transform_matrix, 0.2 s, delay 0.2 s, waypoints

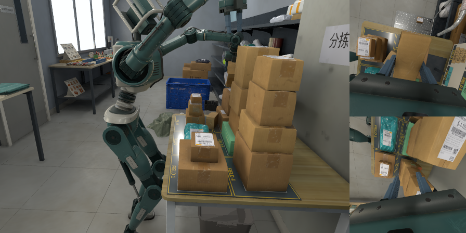R 488 -181 1336, 18 4 -98, 87 46 18, 44. L 584 264 1102, 0 35 -94, 100 -2 -1, 60. Base. Camera 281 -1242 1307, -4 94 -34, 100 5 3
right matrix: -0.461 0.869 0.178 0.488 0.886 0.461 0.042 -0.181 -0.045 0.177 -0.983 1.336; gripper: 0.044
left matrix: 0.018 1.000 -0.001 0.584 0.937 -0.016 0.348 0.264 0.348 -0.007 -0.937 1.102; gripper: 0.060
base: 0.000 0.000 0.000

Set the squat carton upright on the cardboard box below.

right matrix: -0.469 0.866 0.173 0.488 0.882 0.469 0.045 -0.181 -0.042 0.174 -0.984 1.337
left matrix: 0.242 0.969 0.056 0.580 0.823 -0.236 0.517 0.268 0.514 -0.079 -0.854 1.099; gripper: 0.050
